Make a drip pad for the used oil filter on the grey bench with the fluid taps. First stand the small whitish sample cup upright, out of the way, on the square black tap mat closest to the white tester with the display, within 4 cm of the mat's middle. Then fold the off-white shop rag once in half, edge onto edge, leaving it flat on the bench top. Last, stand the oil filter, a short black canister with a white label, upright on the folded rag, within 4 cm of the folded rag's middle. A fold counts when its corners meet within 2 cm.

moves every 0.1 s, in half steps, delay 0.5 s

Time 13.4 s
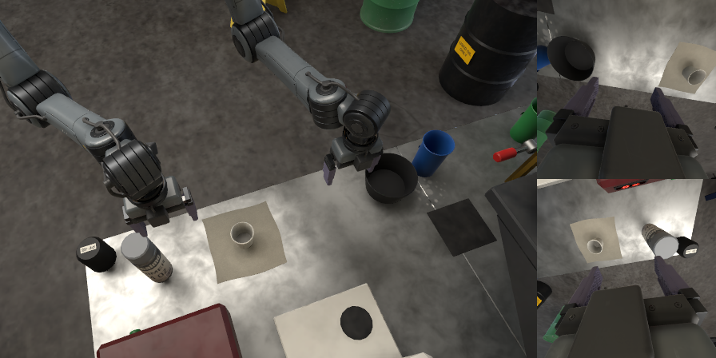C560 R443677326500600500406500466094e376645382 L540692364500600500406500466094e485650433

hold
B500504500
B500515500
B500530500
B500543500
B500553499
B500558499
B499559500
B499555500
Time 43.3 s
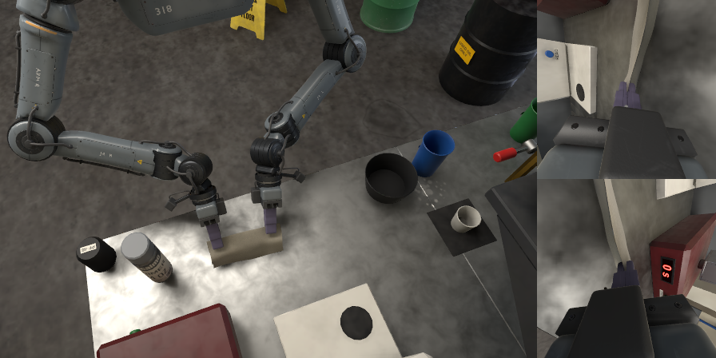C560 R458736335520572434521431431003e363667374 L493736345503571430479569569003e544683455

R492530526 L492530526
R494526520 L494526523
R496520517e514504497 L493520517
R498512511e512500496 L498512511
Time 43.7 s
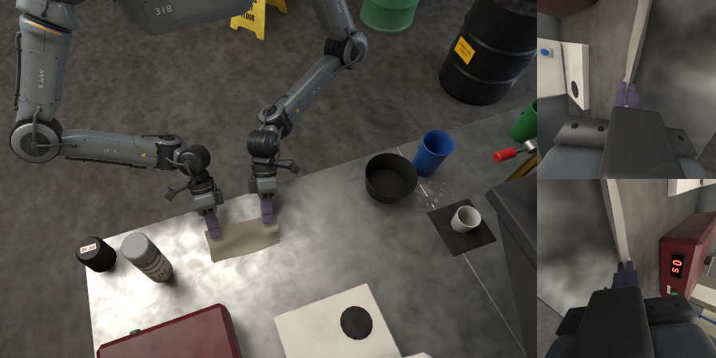C560 R455741344520572433521430432003e364667373 L490740354504570429480570568003e545683459

Re506500499
R500500500500500500500
hold
R500500500500500500521 L498500499499500502521
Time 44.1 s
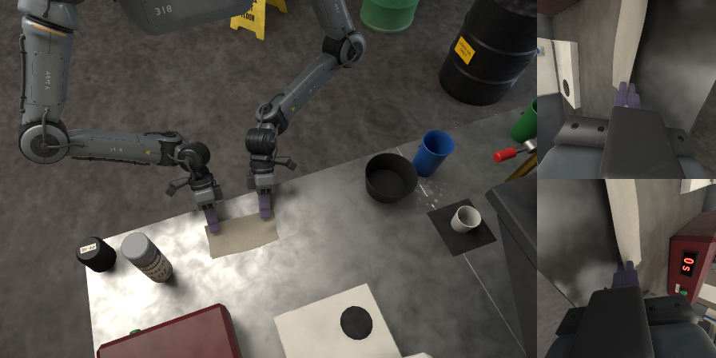C560 R454747349520572433521430432003e367668374 L489747360504570429480570568003e544684462

hold
L500500500500500500500
hold
hold
hold
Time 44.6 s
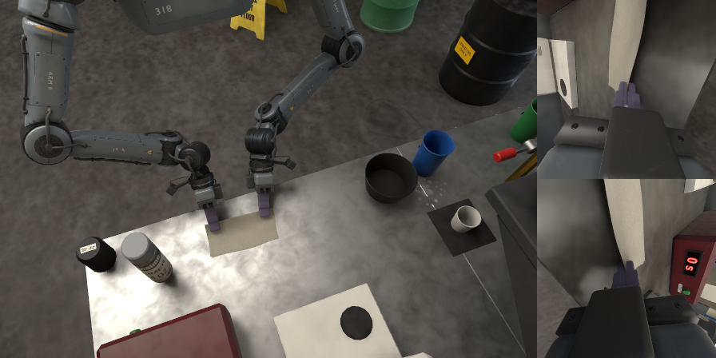C560 R453748351520571433521430432003e368668373 L488748361504570429480570568003e544684463

R499498502 L500498500
R497490508 L500490507
R493480517500500500540 L501482520500500500540
R486466529498502499540 L506470535500500500540
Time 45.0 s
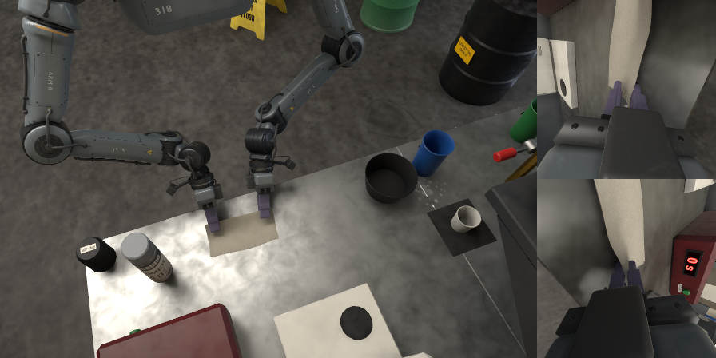C560 R453748351520571433521430432017e368668373 L488748361503570429480570568024e544684463

R472456532501504496540 L516458544500500500540
R448458516507512490540 L539452546500500500540
R425462498511520483530 L563452542500500500540
R412464487513524480500 L578454538500500500540
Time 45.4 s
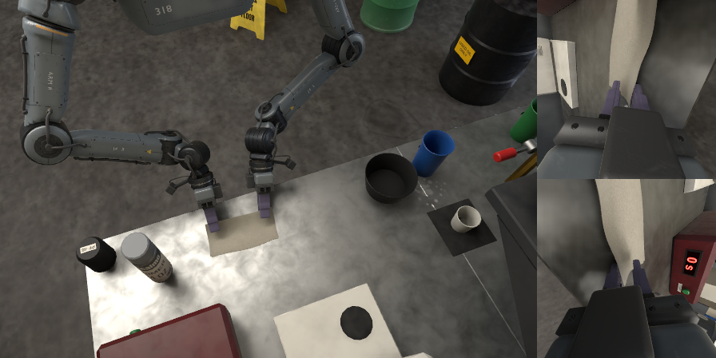C560 R453747351520571433521430432024e368668373 L488747362503570428480571568024e544684463

R407466481514524478500 L583456538500500500540
R405466480513524477500 L580458534500500500531
R405464480513526477500 L571464531
R408464479514524478500e403400541 L552474523
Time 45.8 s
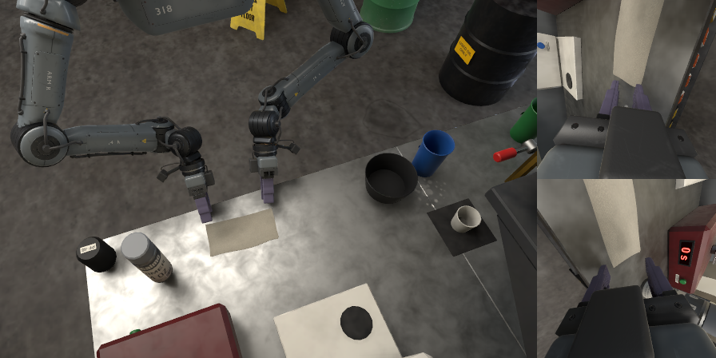C560 R446739357520572434515431430064e366663369 L492739371503570429480570568035e551680469

R408466479514524478500e418394539 L532484514
R406468478516524477500 L512494503
R407474477516524477500 L504498501
R410482473514526478500
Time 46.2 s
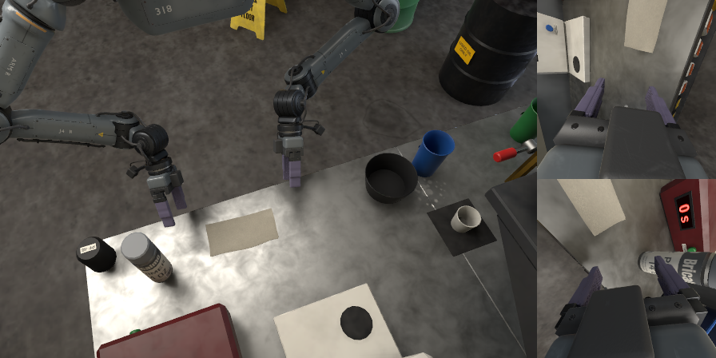C560 R426731353520576438491438422094e339651376 L510728379503570429480570568081e567667480

R415488469516524479500
R428498471523518484500
R438504473529514488500
R443510474532512492500
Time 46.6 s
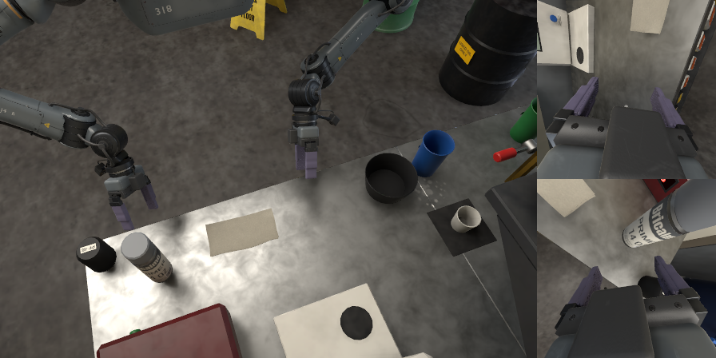C560 R409724349521578441470448420094e321629386 L517725383503570429480570568094e574658484

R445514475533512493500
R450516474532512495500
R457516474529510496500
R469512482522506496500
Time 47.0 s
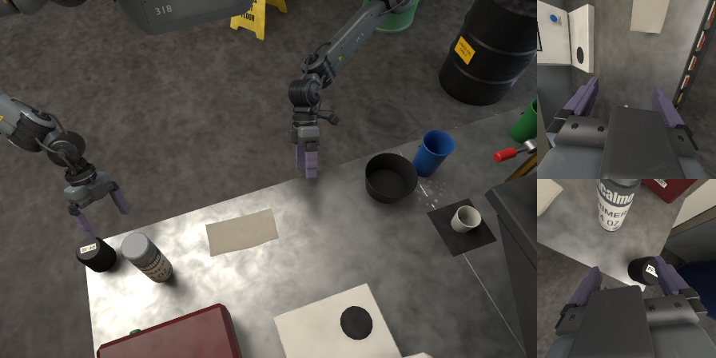C560 R388721342524583449447468422094e313614395 L518724383503570429480570568094e574658484

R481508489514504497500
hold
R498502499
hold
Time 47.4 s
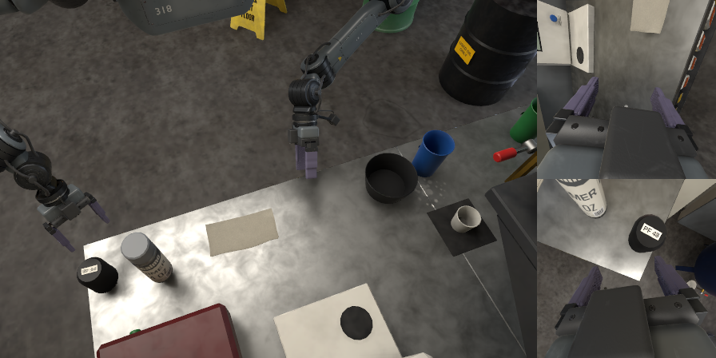C560 R376724336525591468438490422094e313611395 L518725383503570429480570568094e574658484

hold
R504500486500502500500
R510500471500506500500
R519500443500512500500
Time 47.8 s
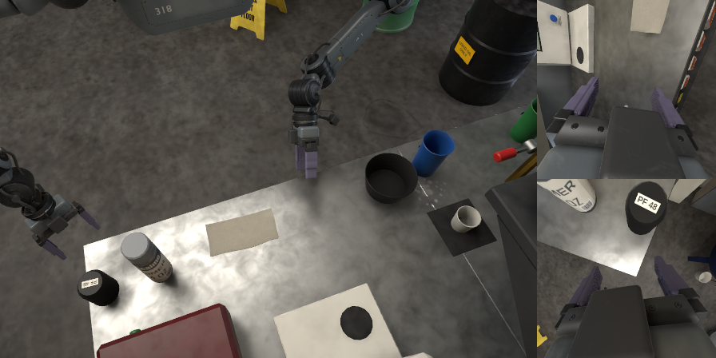C560 R371726333526594478436500424094e314613393 L518725383503570429480570568094e574658484

R525502423499518502500
R530508416497520501500
R527518424500518500500
R523534443500510500500e539532452
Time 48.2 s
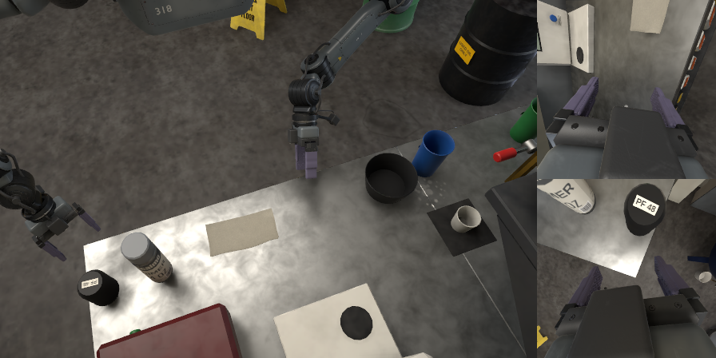C560 R371726332526594478435500424094e315614392 L518725383503570429480570568094e574658484

R520550463
R516558477
R513562484
R510548485
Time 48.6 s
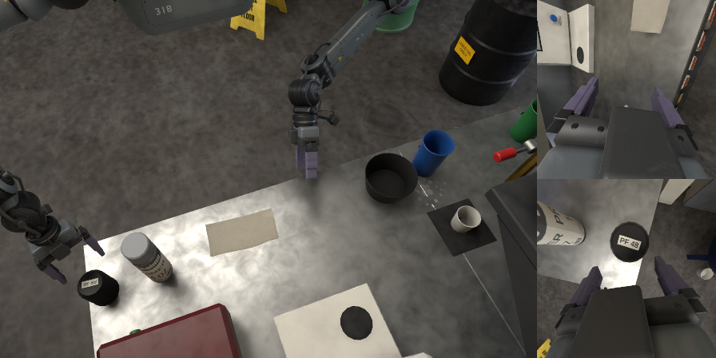C560 R377727315523594474425500433094e320620383 L518724383503570429480570568094e574658484

R507532490
R502516497
hold
R500500500
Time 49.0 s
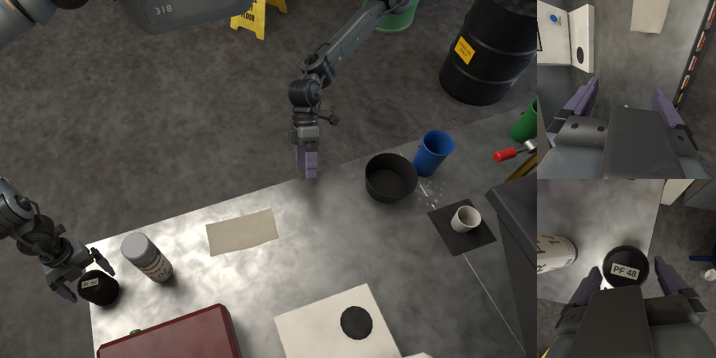C560 R382738307522594474424500435094e328628375 L518725383503570429480570568094e574658484

R500500500500502500460
R500500500500502500460
R500500500500500500460
R500500500500500500460
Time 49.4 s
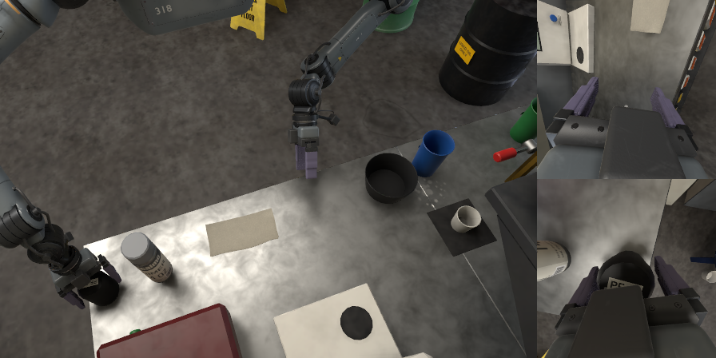C560 R383744306522594474424500435094e333633372 L518725383503570429480570568094e574658484

R500500500500500500490
R500500500500500500490
R500500500500500500490
hold
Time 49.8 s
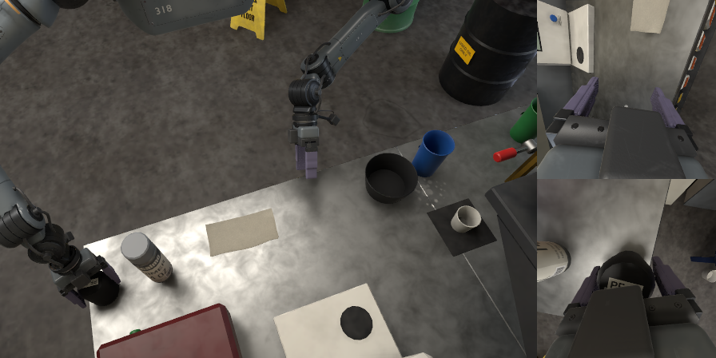C560 R383744306522594473423500436080e333633372 L518724383503570429480570568094e574658484

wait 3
R500486500
R499472504
R508454517500498500500
R517444540
R528460567
R538482588
R548494594
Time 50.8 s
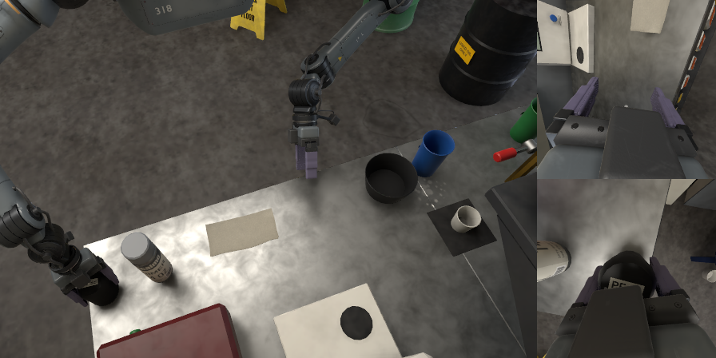C560 R383744306522594474423500436079e332633372 L518725383503570429480570568094e574658484

R554494589
R564494581500500500500
R575496572498500499500e514514486
R586496558496502499500
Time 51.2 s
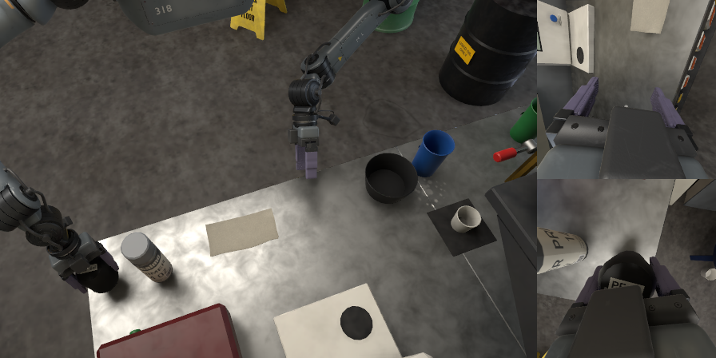C560 R385734312522594473424499435079e326627377 L518724383503570429480570568094e574658484

R594496546496502499500
R600496538497500501500
R601496529496500499500
R602494520
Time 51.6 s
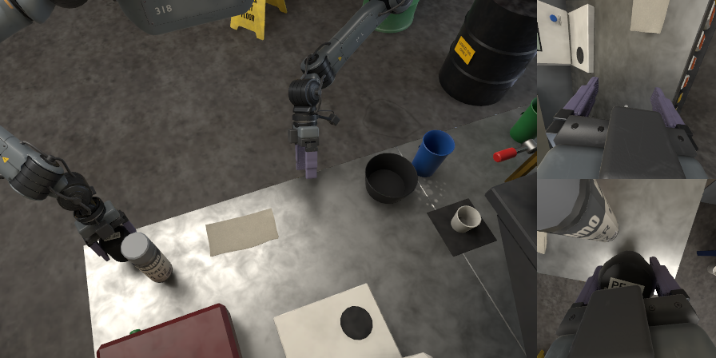C560 R398733334522594473424499435079e324627380 L518725383503570429480570568094e574658484

R603494516e589546454
R604492510e600540451
R606490503503500499500e605536457
R604488500504500501500e608530464
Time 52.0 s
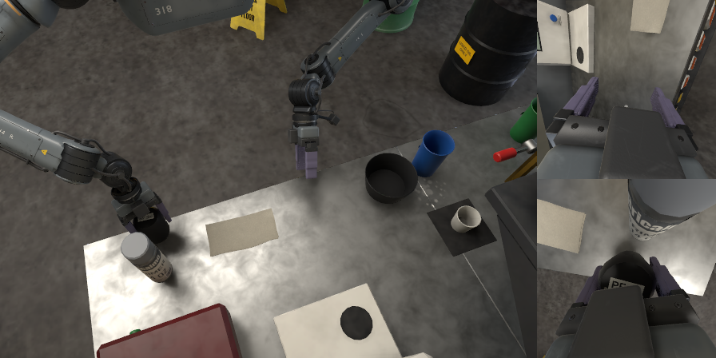C560 R418732346522593470423498436079e333635373 L518724383503570429480570568094e574658484

R604488495504498501500e609522470
R604492495504498501500e608518476
R597500495504500501500e598516486
R567526497503500499500e566516498
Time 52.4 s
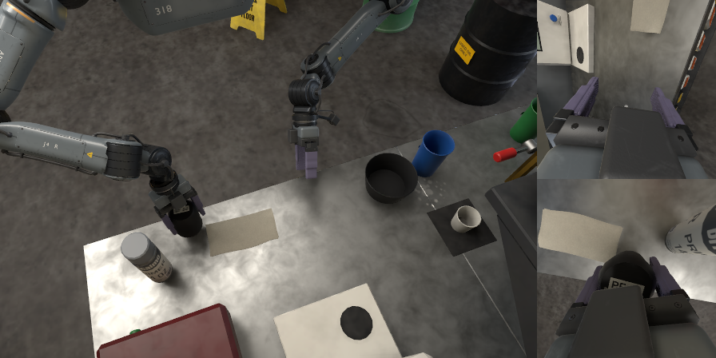C560 R441731349522592469423497436079e351645363 L518725383503570429480570568094e574658484

R534550499
R509556501
R500546500
R497532498
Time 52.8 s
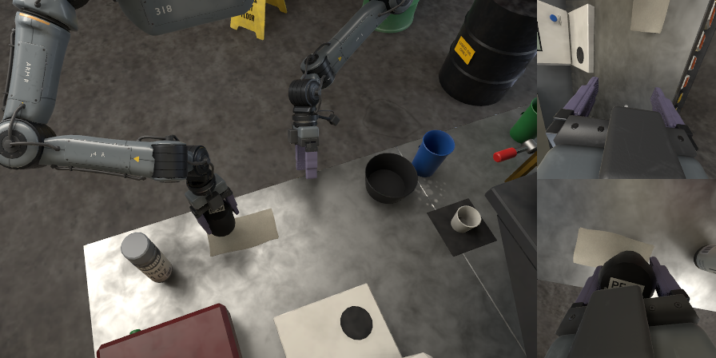C560 R464729349522594472423499436079e375651357 L518725383503570429480570568094e574658484

R497522501
R497510501
hold
hold
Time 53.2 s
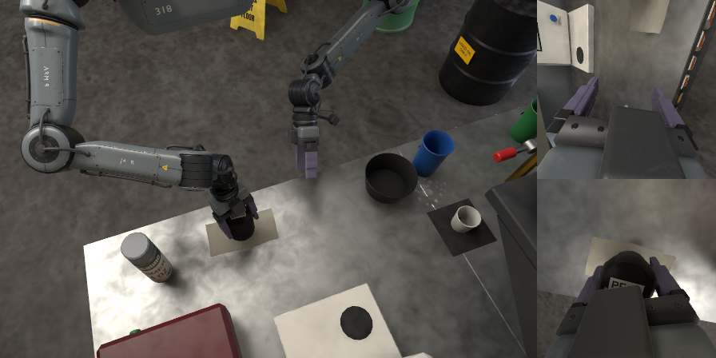C560 R474738349522594474423500436079e385655358 L518725383503570429480570568094e574658484

hold
R500500500500500500516
hold
R500500500
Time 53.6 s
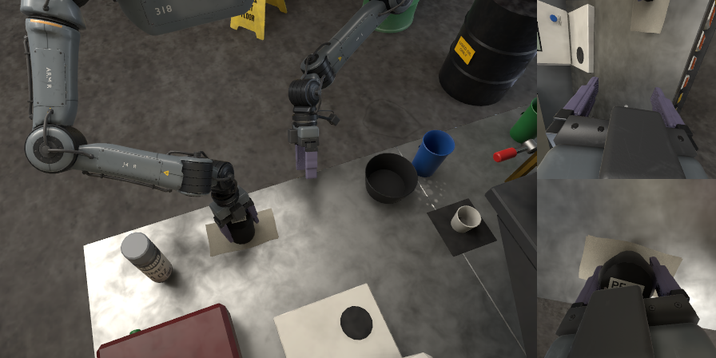C560 R474744349522594473423500436079e385657359 L518724383503570429480570568094e574658484

hold
hold
hold
R499494502
R497484505
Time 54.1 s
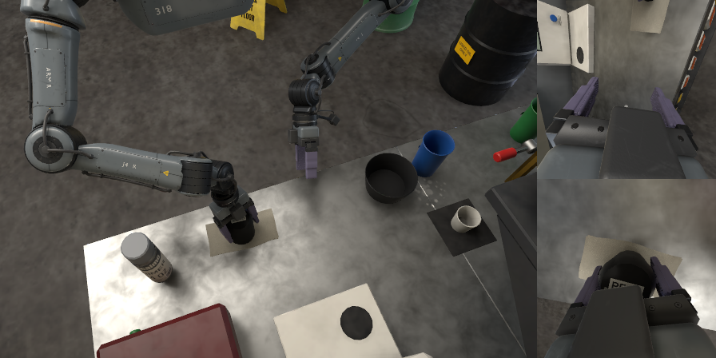C560 R474744349522594473423500436088e385657359 L518724383503570429480570568094e574658484

R492466509
R487446516e491482489
R484428521
R480414523
R480414523502500501500e500464478
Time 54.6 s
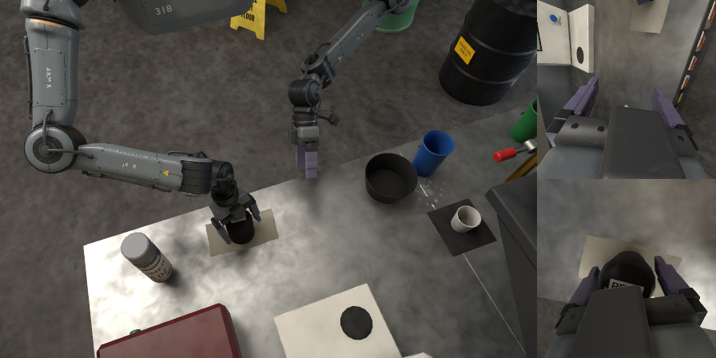C560 R473744349522594473423500436094e385657359 L518725383503570429480570568094e574658484

R483420522e511442466
R486436517e515438467
R489460512e510456478
R493480507e506474487
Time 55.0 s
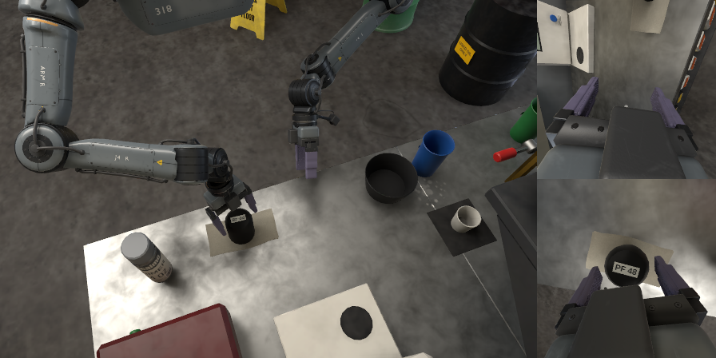C560 R471732352522594473423500436094e382654357 L518724383503570429480570568094e574658484

R498492503
hold
hold
hold
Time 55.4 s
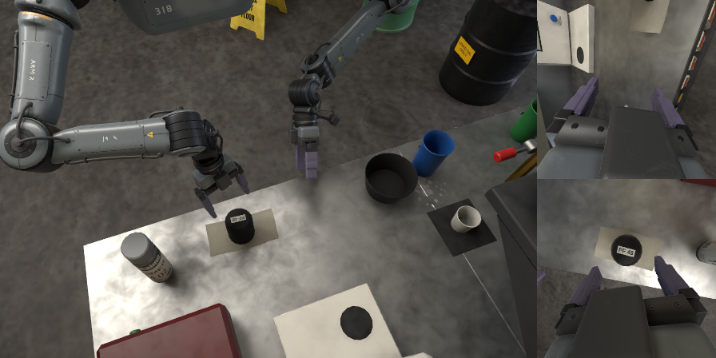C560 R467715356522594474424500436094e382643351 L518724383503570429480570568094e574658484

hold
hold
hold
hold
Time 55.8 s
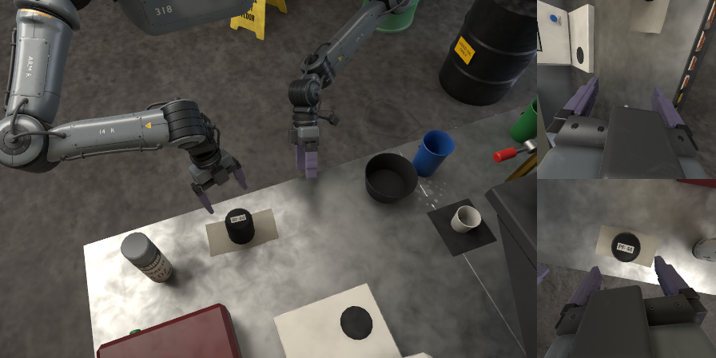C560 R466712357522594474423500436094e383640349 L518724383503570429480570568094e574658484

hold
hold
hold
hold
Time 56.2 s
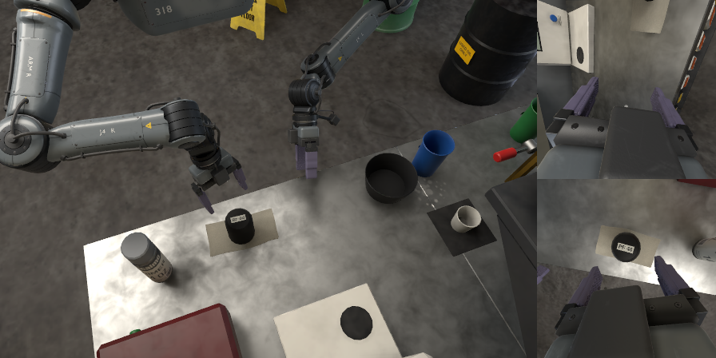C560 R466712357522594474423500436094e383640349 L518724383503570429480570568094e574658484

hold
hold
hold
hold
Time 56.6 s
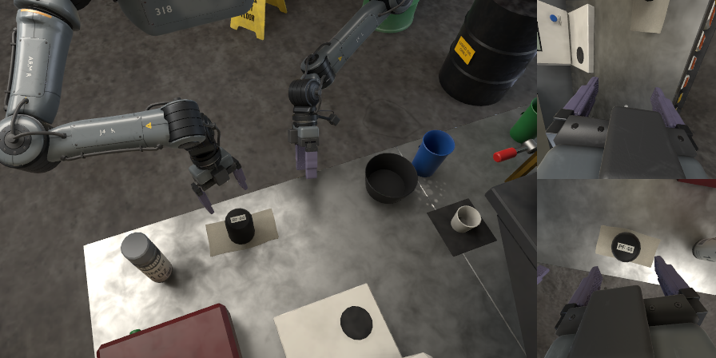C560 R466712357522594474423500436094e383640349 L518725383503570429480570568094e574658484

done
